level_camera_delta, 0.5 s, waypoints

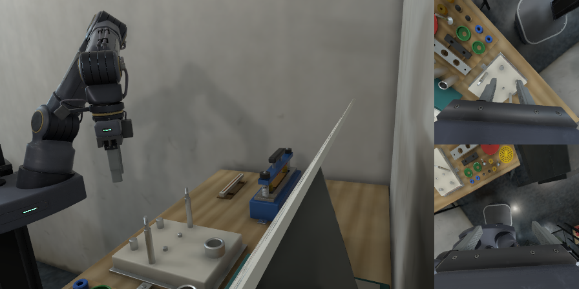R -604 -34 513, 0 100 0, -74 0 -68, 110. L -236 225 662, 0 100 0, -23 0 97, 44. Base. Camera 445, -2 26 97, 100 7 0

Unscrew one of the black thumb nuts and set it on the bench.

R504501499500500501500 L503502500500500500500 B596568587
